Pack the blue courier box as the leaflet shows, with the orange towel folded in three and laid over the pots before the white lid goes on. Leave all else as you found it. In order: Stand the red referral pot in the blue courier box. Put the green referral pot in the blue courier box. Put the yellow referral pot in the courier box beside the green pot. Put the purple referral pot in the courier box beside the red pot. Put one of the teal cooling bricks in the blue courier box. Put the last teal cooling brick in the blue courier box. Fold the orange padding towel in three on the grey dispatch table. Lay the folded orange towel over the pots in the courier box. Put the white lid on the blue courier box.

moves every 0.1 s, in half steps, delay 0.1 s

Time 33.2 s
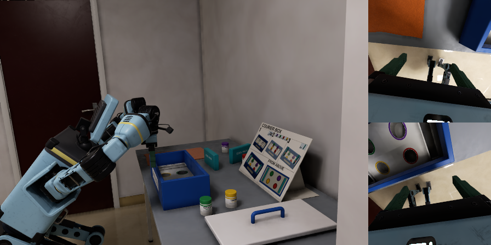C511 R459599546500600501510501401110e417580494 L430602663500600500511500401110e391583719

hold
R500496500 L500496500
R498490499e496488500 L498490499e496486500
R498480499e493476501 L498480499e492476498
R498470499e493468501 L498470499e492468498
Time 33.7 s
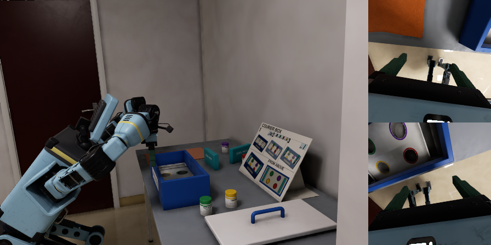C511 R459596546500600501510501401110e416578494 L430598663500600500511500401110e390580719

R497462501e494462504 L498464499e493462496
R499454502501500498500e493458505 L500456500501500498500e493458496
R500450500e494458508 L499450502e495458493
R500454500e495460506 L500454500e495460493
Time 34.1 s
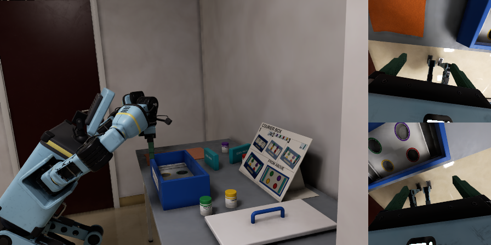C511 R459587546501600501510501401110e414569495 L430589663501600501511501401110e389571717

R500462500e496462505 L500460500e495462496
R500464500e494460504 L500462500e493460496
R500464500e494462504 L500464500e493462496
R500466500e496464505 L500466500e495464497
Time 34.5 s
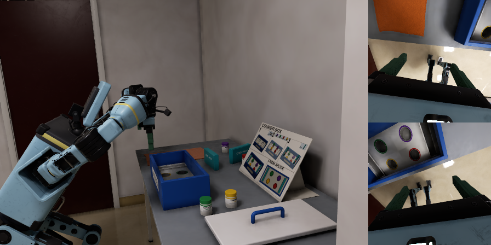C511 R459578546501600501510501401110e413560496 L430581663501600501511501401110e387563716

R500462500e496462505 L500462500e495462497
R500458500e495458506 L500458500e495458496
R500460500e495458506 L500460500e495460497
R502462501e496460505 L500462500e495460497
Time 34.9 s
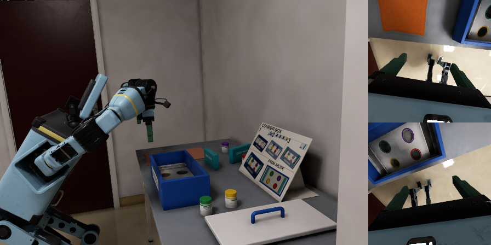C511 R459569546501600501510501401110e412552497 L430571663501600501511501401110e386554715

R502460501e496458505 L502460501e495458497
R500456500e495456506 L502456501e493456496
R500458500e495458506 L500458500e495458497
R500460500e496458505 L500458500e495460496
